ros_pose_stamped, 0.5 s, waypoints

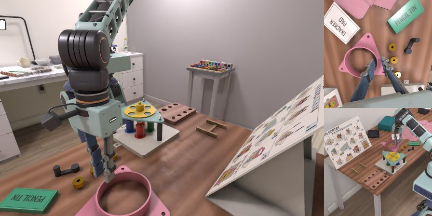R 576 -332 838, 0 0 -100, -98 -21 0, 24. Base. Camera 895 -495 1153, -59 70 -40, 76 65 2
pose: {position: {x: 0.5759, y: -0.3316, z: 0.8379}, orientation: {x: 0.779, y: -0.627, z: -0.003, w: 0.000}}
gripper: {position: 0.0241}
base: {forward: 0.0000, left: 0.0000, turn_left: 0.000}

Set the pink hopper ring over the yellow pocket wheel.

pose: {position: {x: 0.5787, y: -0.3333, z: 0.8092}, orientation: {x: 0.779, y: -0.627, z: -0.002, w: 0.001}}
